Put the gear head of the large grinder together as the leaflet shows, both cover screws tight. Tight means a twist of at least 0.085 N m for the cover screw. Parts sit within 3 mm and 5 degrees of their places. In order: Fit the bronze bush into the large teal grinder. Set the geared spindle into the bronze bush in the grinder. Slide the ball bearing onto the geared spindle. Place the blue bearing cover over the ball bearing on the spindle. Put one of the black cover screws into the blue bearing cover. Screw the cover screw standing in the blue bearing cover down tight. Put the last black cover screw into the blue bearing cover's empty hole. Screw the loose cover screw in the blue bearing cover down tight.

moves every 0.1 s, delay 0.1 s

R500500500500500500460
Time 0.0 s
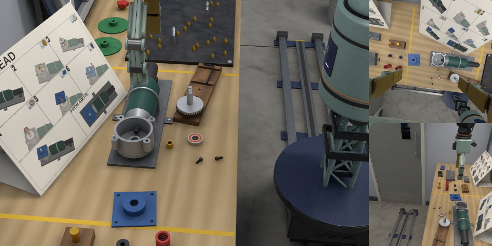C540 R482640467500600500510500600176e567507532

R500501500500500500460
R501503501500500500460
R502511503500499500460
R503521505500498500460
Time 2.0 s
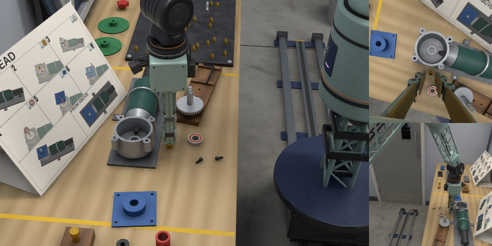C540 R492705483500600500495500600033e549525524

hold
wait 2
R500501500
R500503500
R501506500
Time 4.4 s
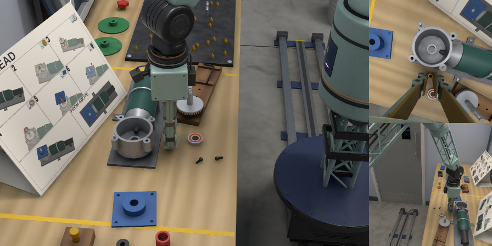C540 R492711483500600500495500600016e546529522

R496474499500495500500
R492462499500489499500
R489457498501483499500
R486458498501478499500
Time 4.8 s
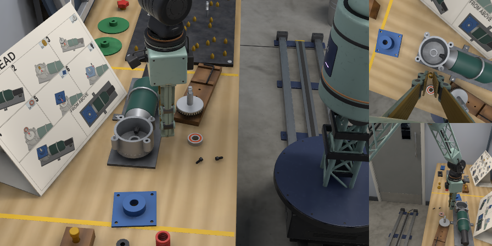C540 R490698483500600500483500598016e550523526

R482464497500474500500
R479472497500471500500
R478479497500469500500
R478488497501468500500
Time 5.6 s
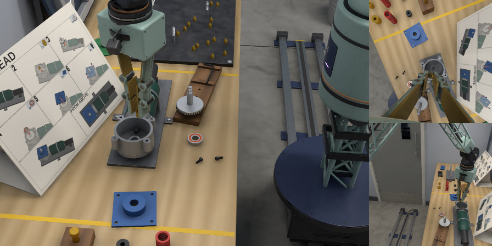C540 R473684481501600500414501551016e549522530

R492518499499489502500
R496512500499495502500
R499506500
hold
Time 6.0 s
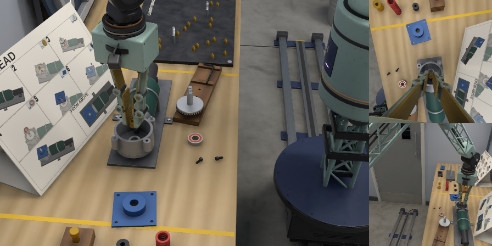C540 R470690480500600500407500537016e544527528

R500500500500500500500
hold
R500500500
hold
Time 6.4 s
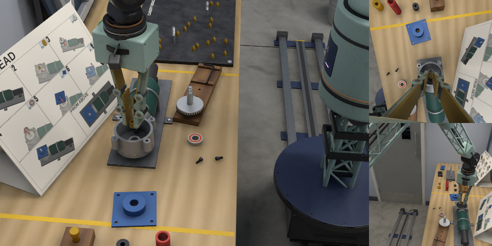C540 R470690480500600500407500537016e544527528

hold
R500501501
R500503501
R500508500
R499515500
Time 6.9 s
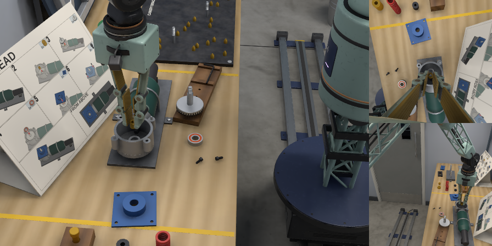C540 R470691480500600500407500537016e544527528

R499520500
R500522500
R500518500
R500514500
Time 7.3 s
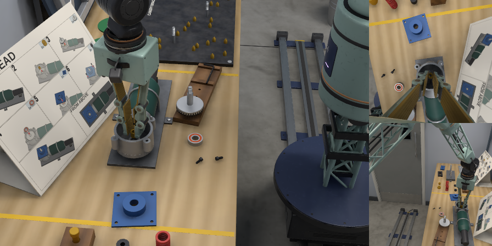C540 R470700480500600500407500537016e541532526

R500510500
R500508500
R500504500
R500502500
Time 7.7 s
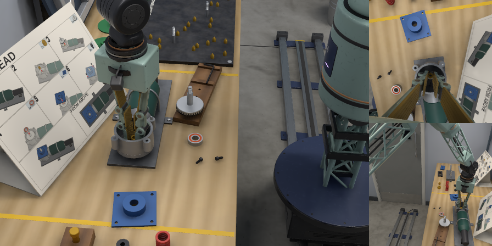C540 R470704480500600500407500537016e539534525

hold
hold
R500501500500500500512
hold
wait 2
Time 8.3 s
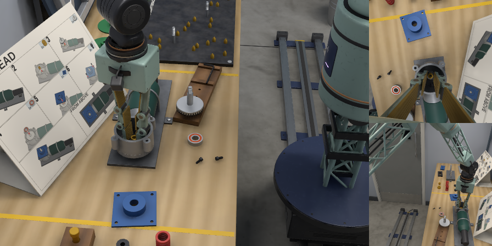C540 R470704480500600500407500537029e539535524

hold
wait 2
R500497500
R500494500
R500484500
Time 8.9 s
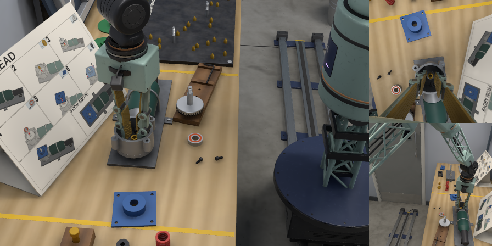C540 R470703480500600500407500537029e539534525

R500475500
R501463501
R502458502
R507461508
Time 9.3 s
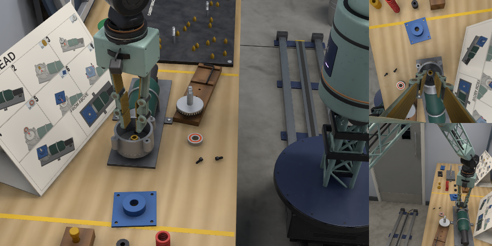C540 R470691480499600500407499537029e544528527

R513470514500500499507
R523484523
R530494529
R534500533
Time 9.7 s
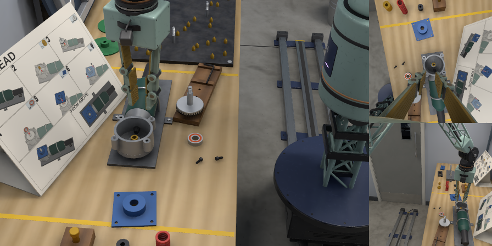C540 R478680488499600499407500537036e551518534

R536503535501500499500
R537504537
R536504536
R534505534
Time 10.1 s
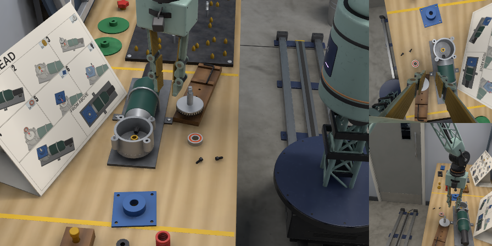C540 R493682503498600499407499537036e559508542

R530507530
R522508522
R514508514
R507506507
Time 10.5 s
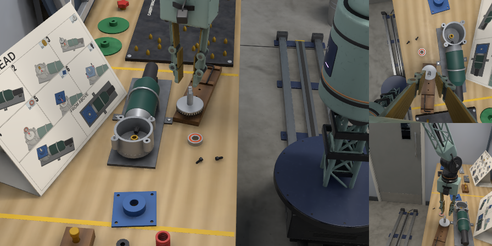C540 R504684514499600499407499537036e564503547

R503504503
hold
hold
hold
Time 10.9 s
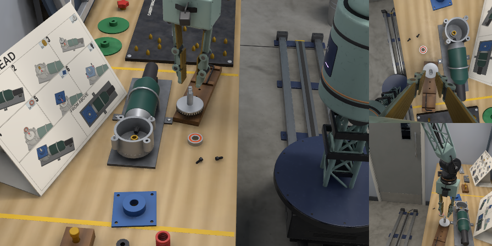C540 R506686515500600500407500537036e563503547

hold
R500502500
R500504500
R499510500
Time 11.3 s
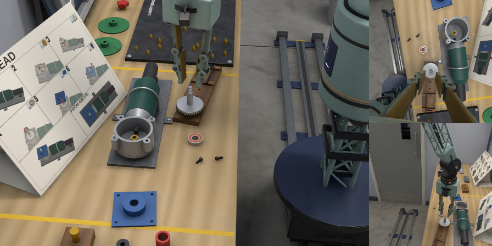C540 R506686515500600500407500537036e563503547

R499515500
R499521499
R500523500
R500523500
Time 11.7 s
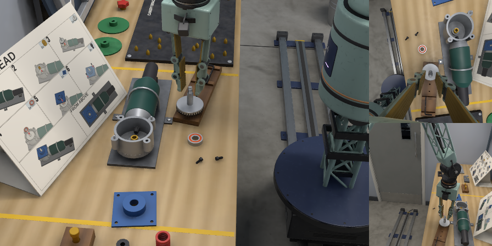C540 R505694515500600500407500537036e559507545

R500521500
R500514500
R500507500
R500502500
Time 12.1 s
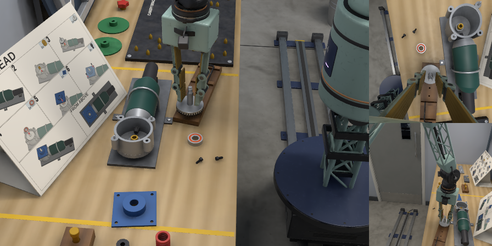C540 R505701515500600500407500537036e553512542

hold
hold
R500500500500500501464
R500500500
R500500500500500500500
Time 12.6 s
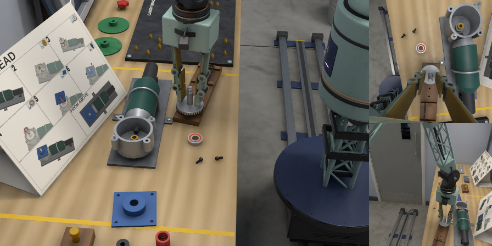C540 R505702515500600500407500537036e553512542

hold
hold
hold
hold
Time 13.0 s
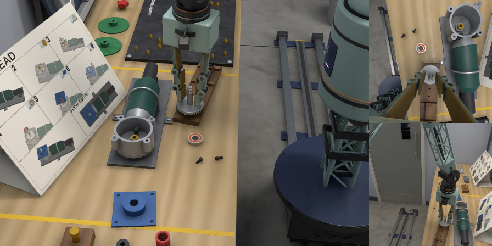C540 R505702515500600500407500537034e553512542

hold
hold
hold
hold
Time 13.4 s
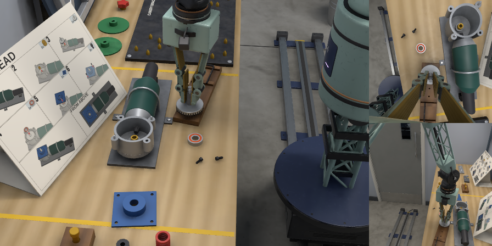C540 R505702515500600500407500537015e553512542

hold
R500498500
R500494500
R500484500
R499474499
R497463496
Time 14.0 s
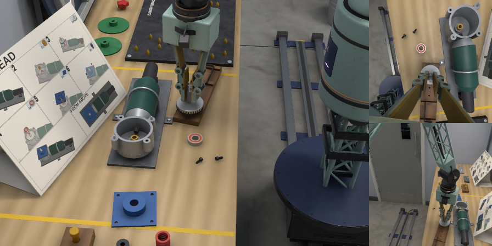C540 R505699515500600500407500537015e555511543

R492459492
R485461485
R478468478
R473475473
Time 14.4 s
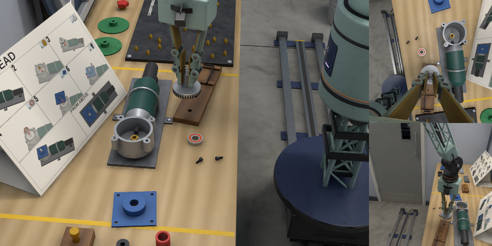C540 R502683512499600500407500537015e563504546

R470480470
R467487467
R466491466
R466496466
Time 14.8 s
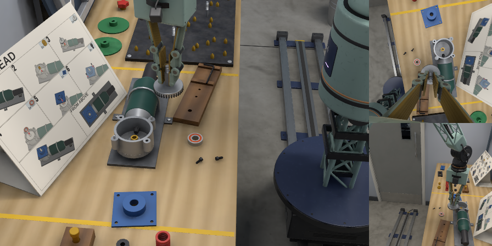C540 R490675499501600501407501537015e560507542

R467501467
R470508470
R475513475
R483515483
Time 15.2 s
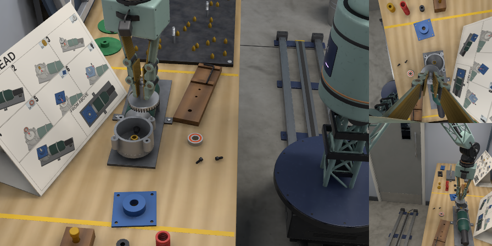C540 R476675486502600501407501537015e552517534

R490513490
R495507496
R498503499
hold
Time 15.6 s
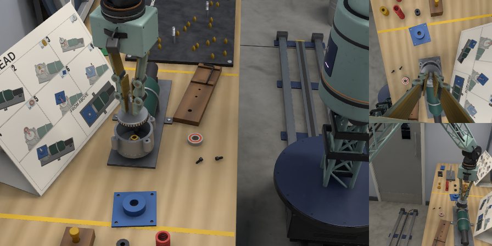C540 R470681480500600500407500537015e548523530

hold
hold
R501499500
R500501500
R500505500
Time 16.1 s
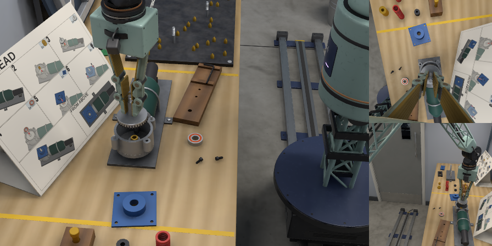C540 R470681480500600500407500537015e548523530

R500510500
R500514500
R500516500
R500515500
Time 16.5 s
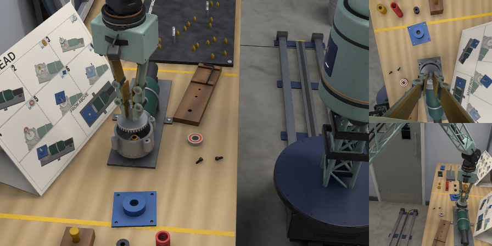C540 R470686480500600500407500537015e546525529

R501512500
R501508500
R500507500
R500507500
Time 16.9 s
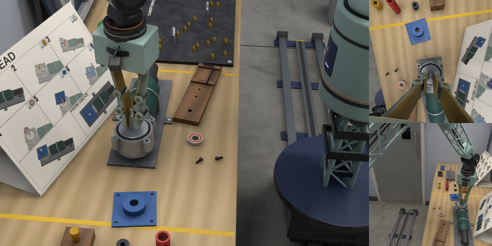C540 R470692480500600500407500537015e544528527

R500506500
R500503500
R500501500
hold
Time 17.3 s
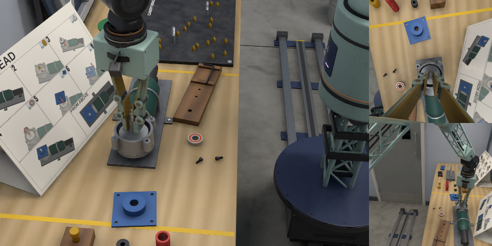C540 R470695480500600500407500537015e543530527

hold
R500501500500500499516
hold
hold
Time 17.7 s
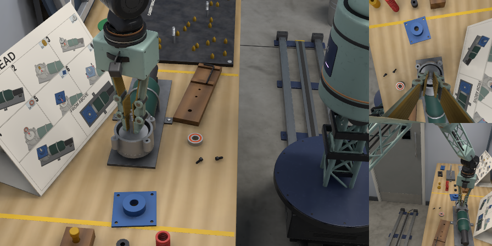C540 R470695480500600500407500537016e543530527

hold
hold
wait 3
R500497500
R500493500
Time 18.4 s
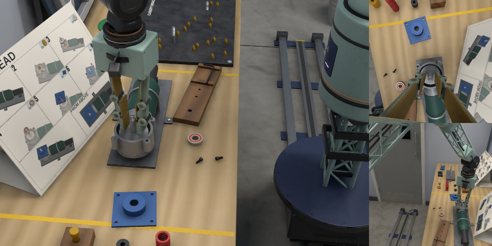C540 R470695480500600500407500537032e542530527

R500483500
R502474501
R507466502
R514465503500500500524
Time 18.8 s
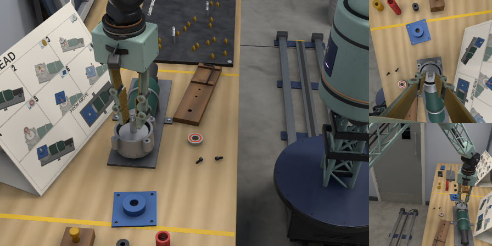C540 R470689480500600500407500537032e545526528

R524476505
R534492508
R541510509
R545522510
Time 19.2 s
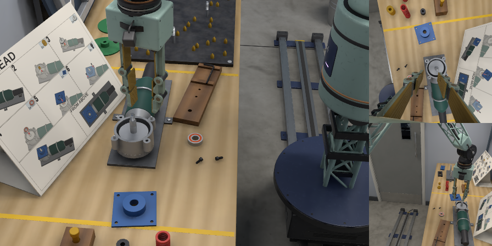C540 R480679482499600499407499537056e554516532

R544531509
R540535509
R535538508
R529538507
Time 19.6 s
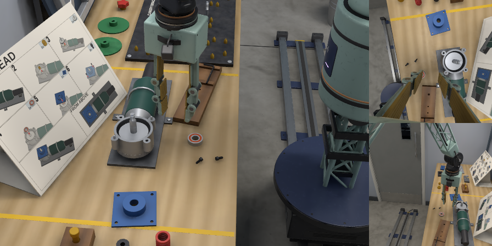C540 R498691486499600500407499537056e559514530

R521533505
R513524503
R507514502
R503507501
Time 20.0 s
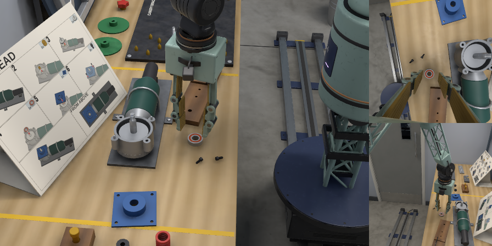C540 R508705488499600500407499537056e556519525

hold
hold
hold
hold
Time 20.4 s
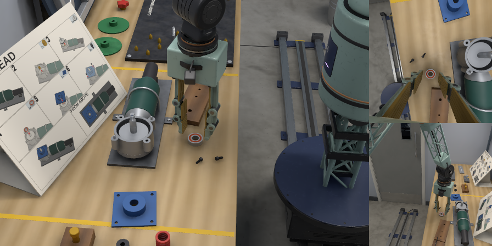C540 R508706489500600500407500537056e555519524

R500502500
R500504500
R500507499
R500510499
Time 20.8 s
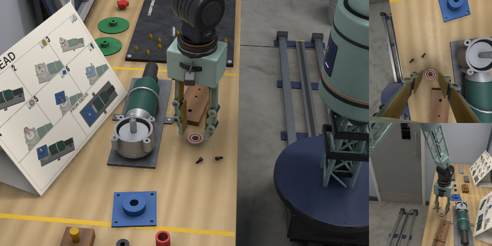C540 R508708489500600500407500537056e555521524

R500512499
R500511500
R500507500
R500504500
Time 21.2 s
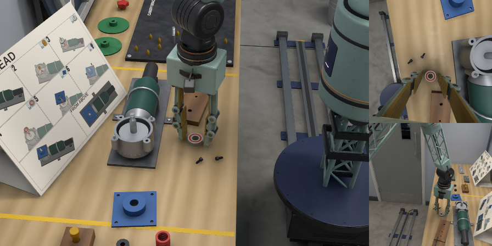C540 R508712488500600500407500537056e553523522

hold
hold
R500500500500500500460
R500500500500500500460
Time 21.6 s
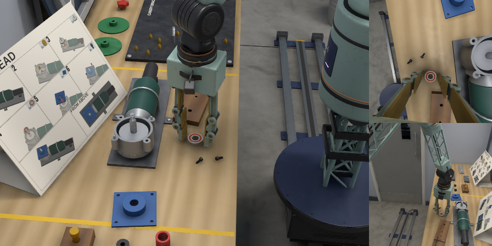C540 R508713488500600500407500537056e552524522

R500500500500500500460
R500500500500500500460
R500500500500500500490
R500500500500500500490
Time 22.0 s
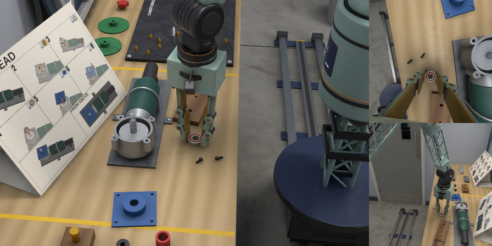C540 R508713488500600500407500537039e552524522

R500500500500500500490
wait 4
R500497500
R500494500
R499485500
R497476500
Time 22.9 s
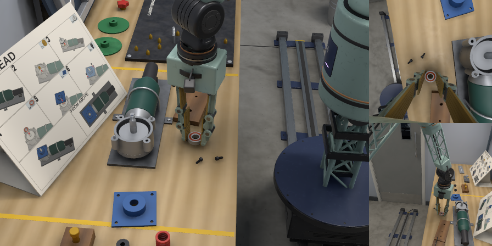C540 R508711488500600500407500537039e553523522

R492465499
R486460497
R479460495
R471462493
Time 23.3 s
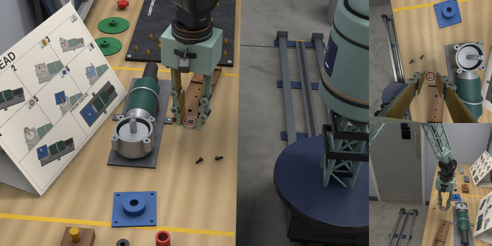C540 R504696488500600500407500537039e558516528

R465466493
R461470492
R459475491
R457481490
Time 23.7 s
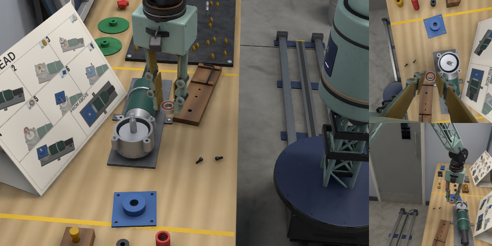C540 R489682484501600500407501537039e558514532

R459490492
R463499492
R473506494
R483510496
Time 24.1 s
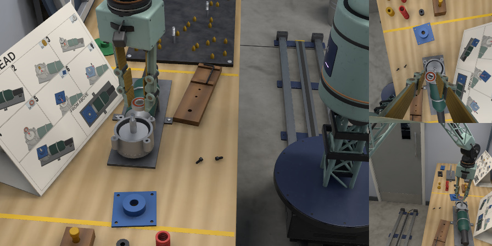C540 R472678480502600501407502537039e549521531

R492508499
R497505500
hold
hold
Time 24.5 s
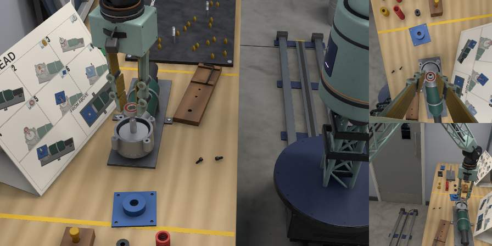C540 R470681480500600500407500537039e548523530

hold
hold
R499501500501500500500
R499504500
R499508500502500500500
